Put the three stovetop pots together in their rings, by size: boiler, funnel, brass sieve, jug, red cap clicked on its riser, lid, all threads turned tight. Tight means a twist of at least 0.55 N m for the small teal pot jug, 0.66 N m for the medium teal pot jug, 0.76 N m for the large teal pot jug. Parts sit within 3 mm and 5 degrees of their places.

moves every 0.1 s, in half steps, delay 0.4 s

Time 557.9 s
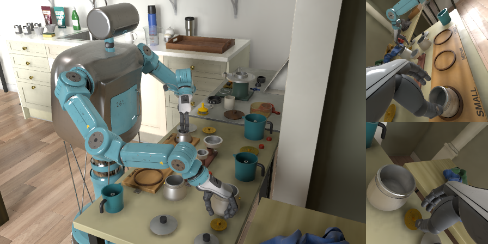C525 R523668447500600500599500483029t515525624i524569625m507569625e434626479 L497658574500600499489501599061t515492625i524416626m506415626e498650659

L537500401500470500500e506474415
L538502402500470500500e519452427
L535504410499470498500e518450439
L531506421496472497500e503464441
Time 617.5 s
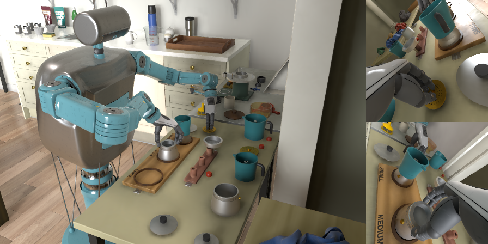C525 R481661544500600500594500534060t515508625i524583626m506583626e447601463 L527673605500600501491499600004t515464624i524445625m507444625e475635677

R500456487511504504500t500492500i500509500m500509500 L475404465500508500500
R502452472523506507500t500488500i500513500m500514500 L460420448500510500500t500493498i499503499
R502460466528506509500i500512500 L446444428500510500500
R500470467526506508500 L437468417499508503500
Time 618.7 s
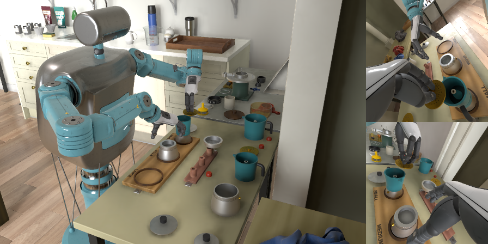C525 R481645532490592539597500524092t515493625i524600626m506600625e425599445 L502638573500600501507499600003t515463624i524445625m506444625e499630657

R499484452536510505500 L445544426498508501500
R500486453536508505500 L458562444500508500500
R500486458535508504500 L477560469500506500500
R499488461535510504500 L490546489
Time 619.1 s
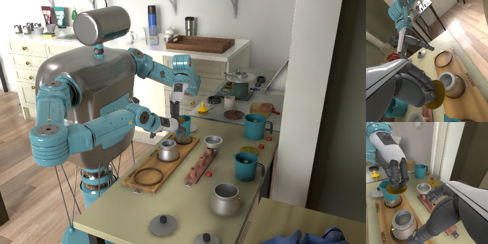C525 R481641523489578561599500517092t515493625i524600626m506600625e411602439 L488639554500600501512499599003t515463624i524445625m506444625e505634635

R499492465535510504500 L497526499
R500494467535508504500 L500508500
R499494470531508501500
R498494468527506501500
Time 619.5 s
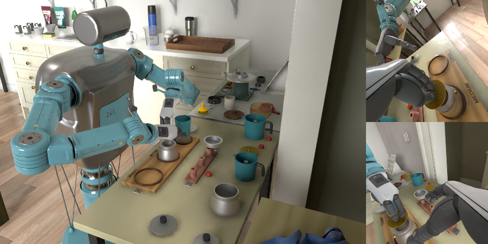C525 R481637514492560580599500510092t515493625i524600626m506600625e399607437 L480651544500600501517499599003t515463624i524445625m506444625e502641624

R499496470521504501500 L500500500
R500500471515504499500
R500502482
hold
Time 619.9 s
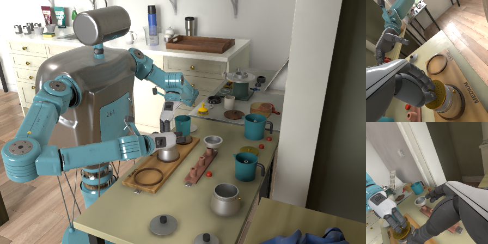C525 R481635507497539592600500504092t515493625i524600626m506600625e391613438 L480653544500600501517499599003t515463624i524445625m506444625e501642626

R500500500
hold
hold
L503506501498502501500
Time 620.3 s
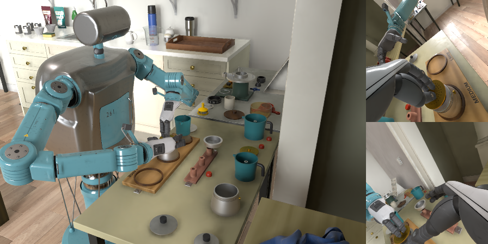C525 R481635502499531595600499501092t515493625i524600626m506600625e388616438 L480653544500600501517499599003t515463624i524445625m506444625e501643626

L503510501
L503512501
L500510500
L500508500
L500508500m500505497
L500510500
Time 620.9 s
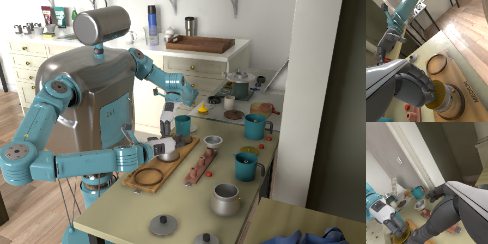C525 R481635503499531595600499501092t515493625i524600626m506600625e388616438 L480654544500600500518500598003t515463624i524445625m506444625e500643627

L500512500
L500508500
hold
L500500500
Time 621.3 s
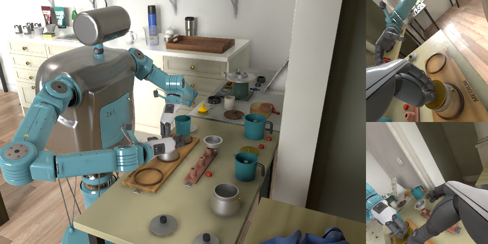C525 R481635503499531595600499501092t515493625i524600626m506600625e388616438 L480656544500600500518500598003t515463624i524445625m506444625e500644628

hold
hold
hold
L499500503t500495499i499502500m500503499
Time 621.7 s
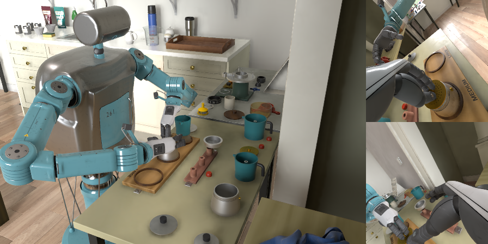C525 R481635503499531595600499501092t515493625i524600626m506600625e388616438 L480658544500600500518500598003t515463624i524445625m506444625e499645628

L499498503t500498500i500501500m500501500
Lt500501500i500499500m500499500
Lm500499500
Lt500502499i500498499m500498499
Lt500502500i500497500m500497500
Lt500506500i500492500m500494500
Li500492500m500494500
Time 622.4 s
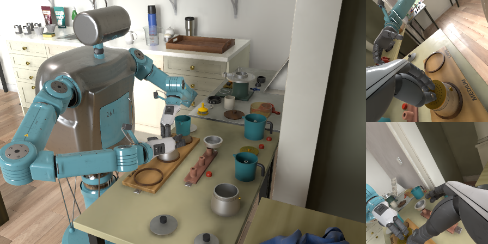C525 R481635503499531595600499501092t515493625i524600626m506600625e388616438 L480657544500600500518500598005t515465624i524445625m507443625e499645629

L500496500t500502500i500496500m500498500
L500484500t500505500i500494500m500494500
L505470497t500510500i500490500m500489500
L535470486500496500500t500516500i500485500m500484500
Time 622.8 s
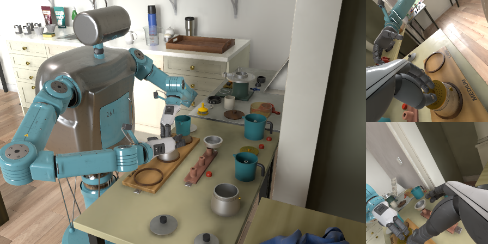C525 R481635503499531595600499501092t515493625i524600626m506600625e388616438 L480657544500600500518500598014t515468624i524439625m507439625e499645629

L566476471500494500500t500518500i500482500m500482500
R500500500 L587486464500492500500t500519500i500482500m500482500
L596494459500490500500t500519500i500482500m500482500
L598498459499488498500t500518500i500482500m500482500
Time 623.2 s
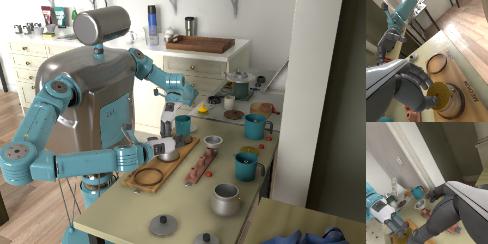C525 R481635503499531595600499501092t515493625i524600626m506600625e388616438 L482653544500600500517500598030t515476624i524430625m507430625e500643627

L599498458499488498500t500516499m500485500
L599500458499490498500
L599500458499490498500i500496499
L598500459499490498500
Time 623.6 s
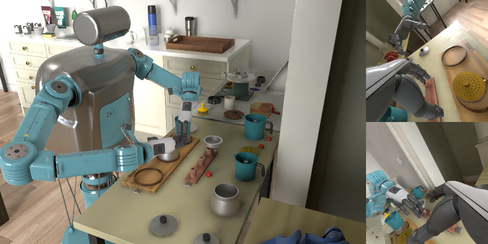C525 R481635503499531595600499501092t515493625i524600626m506600625e388616438 L500651536499600500511500599076t515498625i524408625m507407625e504638622

L598500459499490498500
L599502458499490498500
L599502458499490498500
L595504458499490498500
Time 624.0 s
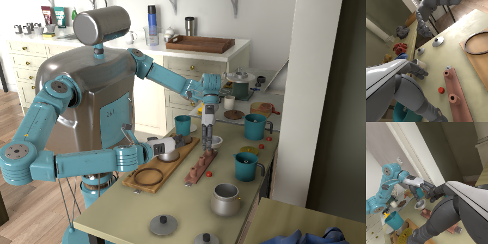C525 R481635503499531595600499501092t515493625i524600626m506600625e388616438 L521650527499600500503500600096t515511623i524397625m507396625e507633614

L586506462499490498500
L564510472499492498500
L541512483
L520510491
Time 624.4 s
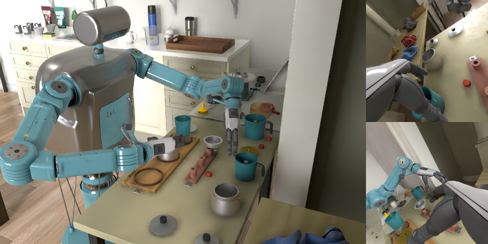C525 R481635503499531595600499501092t515493625i524600626m506600625e388616438 L542651518499600500496500600096t515511623i524396624m507396625e508624602

hold
L502500499
hold
L500502500
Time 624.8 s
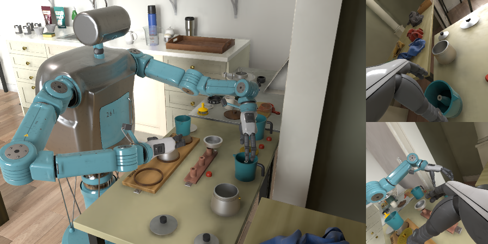C525 R481635503499531595600499501092t515493625i524600626m506600625e388616438 L554653513499600500492500600096t515511623i524395624m507396625e507614589

L500508500502498499500
L501514502
L501524502
L501532502t500496501i500504501m500503500
L500536500t500494501i500505501m500502500
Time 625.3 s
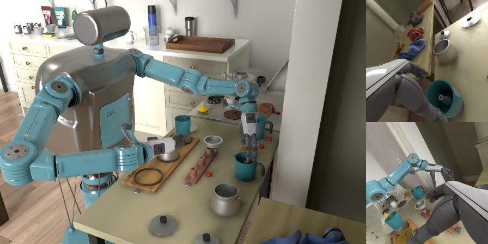C525 R481635503499531595600499501092t515493625i524600626m506600625e388616438 L554653513500600499492501600096t515511623i524395624m507396625e506613588

L500534500t500488503i499508502m500505501
L500524500t500498500i500502500m500501500
L502514499t500499500i500502500m500503500
Lt500504499i500503500m500504500
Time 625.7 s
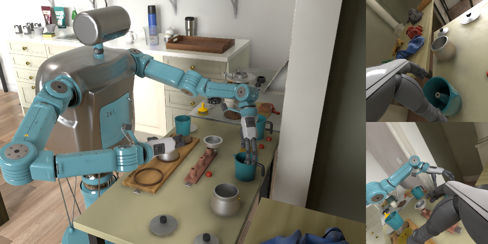C525 R481635503499531595600499501092t515493625i524600626m506600625e388616438 L555658513500600500491500600096t515510624i524396625m507396625e506615588

L500504500i500504500m500505500
Li500504500m500505500
Li500503500m500505500
Li500504500m500505500
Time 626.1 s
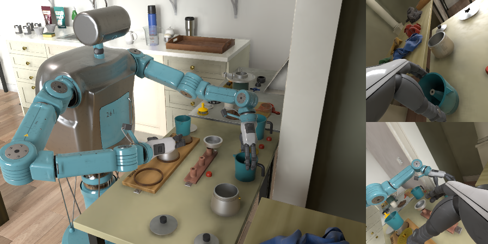C525 R481635503499531595600499501092t515493625i524600626m506600625e388616438 L555663513500600500491500600088t515504625i524402626m507399625e505617587

Li500504500m500505500
Lm500505500
Lt500492502m500503500
Lt501474503i499509501m500509499
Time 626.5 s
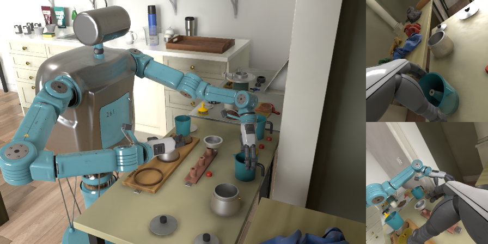C525 R481635503499531595600499501092t515493625i524600626m506600625e388616438 L555664513500600500491500600086t515507624i524406626m507405625e505617587

Lt502458501i499517500m499517498
Lt502454498i498521499m499521496
Lt501458498i498523499m500523496
R501500502 L500498500500498500500i498524499
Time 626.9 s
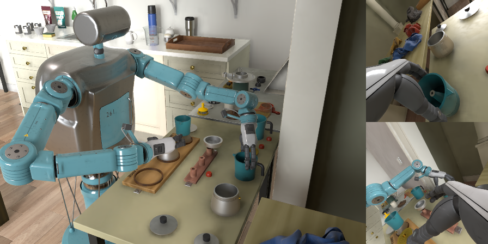C525 R481635503499531595600499501092t515493625i524600626m506600625e388616438 L555664513500600500491500600083t515508624i524409626m507409625e505617587

R501504511501500502500 L500484500500496500500t501462498i499525499
R499512525 L498464501500490500500m500524496
R498530543e514510502 L492438502499480498500
R500550557e522522505 L485424505499468498500
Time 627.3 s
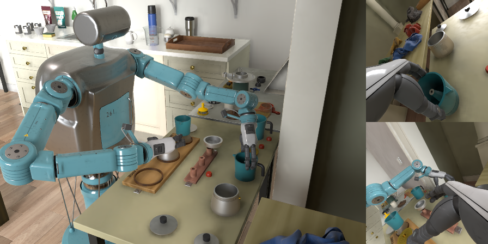C525 R481635503499531595600499501092t515493625i524600626m506600625e388616438 L555664513500600500491500600076t516499626i524407625m506408625e505617587

R501566564e527536511 L474424510500462500500
R499576560e526544517 L463432515500462500500
R498580552 L451446518500462500500
R498578543 L442456523499462503500
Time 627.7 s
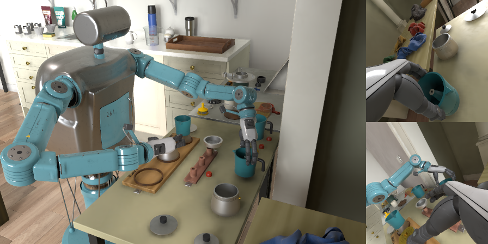C525 R481638508499530595600500501092t515493625i524600626m506600625e389617439 L554657513501600500483500599076t515499626i525408626m506408625e506618591

R500570547 L430468526499462503500
R499562554 L423474529500462500500
R500548555 L414482534500462500500e500516518
R498536552 L411486535501462502500e498514510
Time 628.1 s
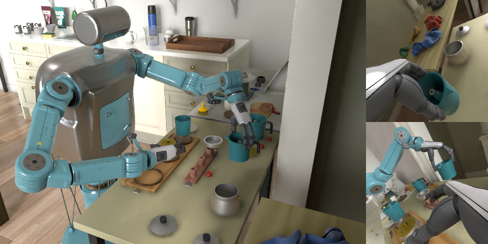C525 R481653520499530595600500502092t515493625i524600626m506600625e395626442 L547643516502600500456500590076t515500626i525408626m506408625e509620599

R499524549 L407488537501460502500e496510500
R499518545 L407488537501460502500e502490495
R499512536 L406486535501462502500e513464494
R499508527t500502500i500498500m500498500 L408486534501462502500e524422495
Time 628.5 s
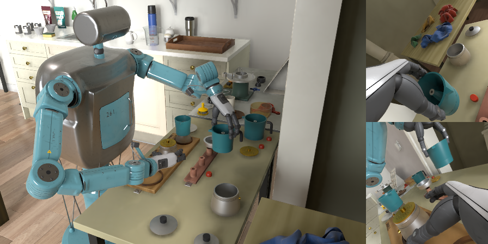C525 R481666531499530595600500501092t515493625i524600626m506600625e399636447 L531637523502600500433501574076t515500626i525408626m506408625e509624605

R501504515t500504500i500496500m500495500 L410488534501462502500e528378494
R499502507t500504500 L412490535501462502500e517356485
Rt500504500i500497500m500495500 L421494535501462502500t500462498i497525499e501364473
Rt500504500i500497500m500495500 L430496531501462502500e487388464
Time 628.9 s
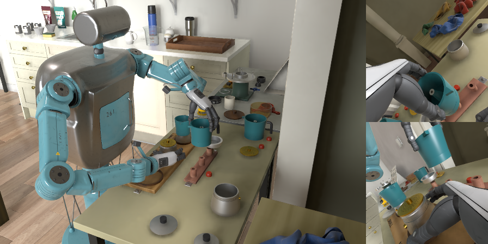C525 R480671541499530595600500501092t515493625i524600626m506600625e404639450 L511635531501600500414501552076t515500626i525408626m506408625e510622605

Rt500504500i500497500m500500499 L439502524504464503500e480414457
Rt500503500i500497500m500501500 L446506521504470503500e475436456
Rt500498500i500497500 L458516515501476502500e479458466
Ri500497500 L472522511500482500500e483472473
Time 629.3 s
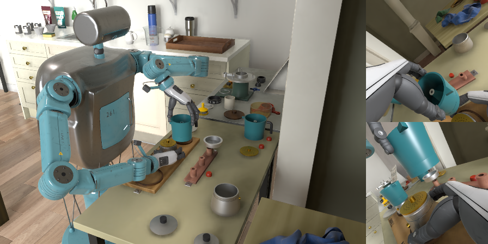C525 R480671543499530595600500501083t515498625i524596626m506595625e405639450 L493633538501600499404502526076t515500626i524408626m506408625e513596602

Ri500497500 L487516506e491486486
Ri500497500 Le496494495
Rt500499500i500497500
Ri500497500 L500498500
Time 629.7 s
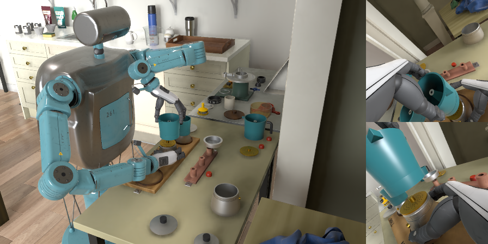C525 R480671543499530595600500501078t516500625i524592626m506595625e405639450 L482635543501600500400501504077t514500625i524408626m506408625e509583593

Ri500497500
Ri500496500
Rt500501500i500501500m500499500
Rt500519501i499493500m500491500
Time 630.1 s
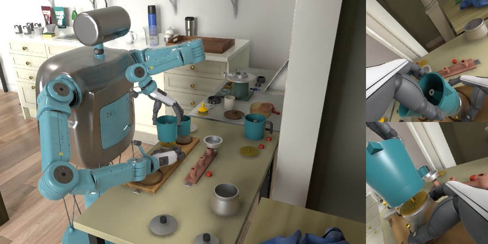C525 R480671543499530595600500501079t515498625i524589626m506595625e405639450 L481638544501600500400501500077t514500625i524408626m506408625e508581591

Rt501535499i498485499m500483498 L500498500500498500500
Rt502543496i498479498m500480498 L498504501
Ri498478497m499481497 L498518501501500502500e498488501
Rt502542494i498476497m499479497 L498524501e496482500
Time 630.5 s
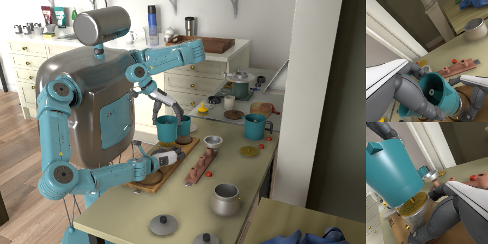C525 R480671543499530595600500501079t515497625i524587626m506595625e405639450 L480638544501600500400501500077t514500625i524408626m506408625e508581591

L500516500e496482500
L500508500e496482500
L500506500e496482500
L500506500e496482500
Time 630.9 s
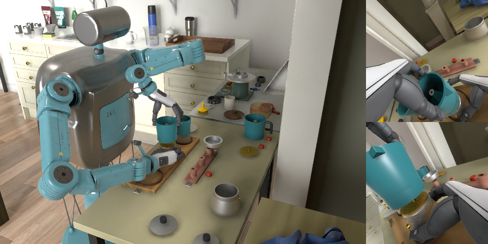C525 R480671543499530595600500501071t515503625i524586626m507591625e405639450 L480639544500600500400500500076t514500625i524408626m506408625e507580591

L500508500e495486498
L500508500e495486498
L500508500e495486498
L500510500e496492497
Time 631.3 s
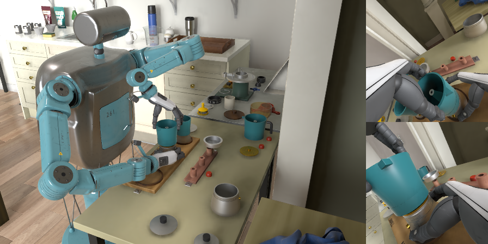C525 R480671543499530595600500501071t515503625i524586625m506591625e405639450 L480642544500600500400500500076t514500625i524408626m506408625e506577591

L500510500e499496498
L500508500
L500506500
L500506500501500502500
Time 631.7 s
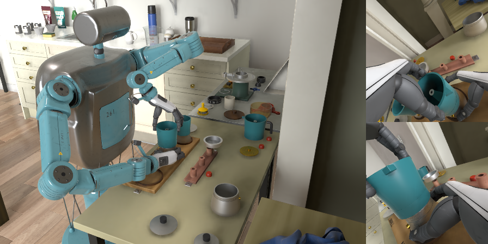C525 R480671543499530595600500501071t515503625i524586625m506591625e405639450 L480644544500600500400500500076t514500625i524408626m506408625e505574590

hold
Lt503462498
L500504500500508500500
L500506500500530500500
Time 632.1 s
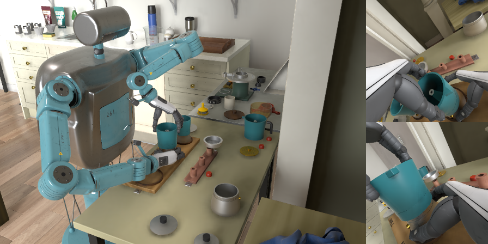C525 R480671543499530595600500501071t515503625i524586625m506591625e405639450 L480646544500600500400500500077t514500625i524408626m506408625e504573590

L500506500501556502500
Rt500542494i499477497 L500500500501582502500e524492570
L501500497499598503500
L499500498499604503500e528506611
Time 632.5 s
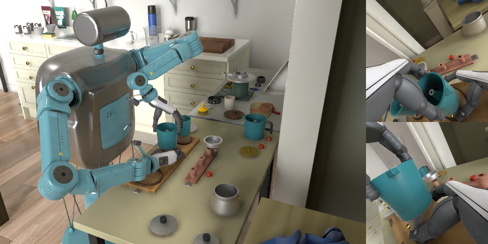C525 R480671543499530595600500501071t515503625i524586625m506591625e405639450 L480646543500600500400500502076t514500625i524408626m506408625e505573590

L499500498501606502500
L498500496501606502500t500462498e510512606
L498500496501600502500
L497500499501586502500e491482551
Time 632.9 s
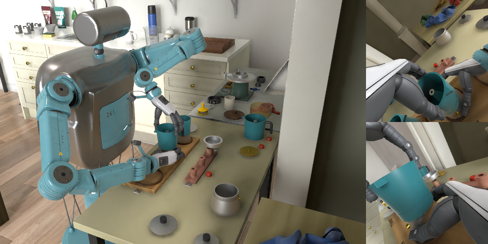C525 R480671543499530595600500501071t516503625i524586625m506591625e405639450 L480646543500600500415500553076t516500625i523408626m506409625e509573604

L497500499501574502500
L496500497501568502500e488470503
L498500496501564502500
L498500496500562500500
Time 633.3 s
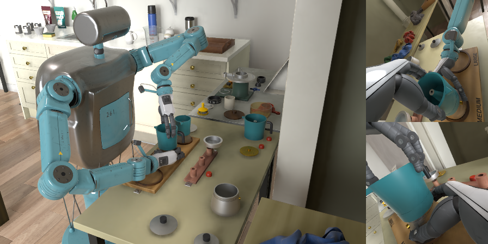C525 R480671543499530595600500501071t516502625i524586625m506591625e405639450 L480646543501600500475500597076t515500625i523408626m506409625e512575625

L497500499500564500500
L497500499500574500500t500462499m501522497e521568484
L496500500502584499500
L493500499502594499500
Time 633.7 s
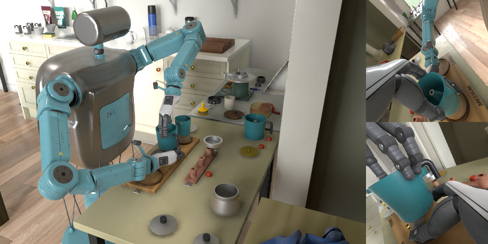C525 R480671543499530595600500501071t515502625i524586625m507591625e405639450 L480646542500600500526500597076t515500625i523408626m506409625e510570628

L494500501500602500500e507546426
L495500503500606500500
L495500503502608499500e492522409
L495498503502608499500
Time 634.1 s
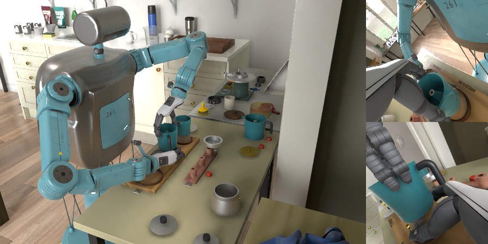C525 R480671543499530595600500501071t515502625i524586625m507591625e405639450 L480646542500600500570500571077t515501625i524409626m506409626e514583625

L495498503502608499500e478506406
L497498504499608498500
L497498504499608498500e471496419
L497500504501596497500t499480501i499511500m500511499
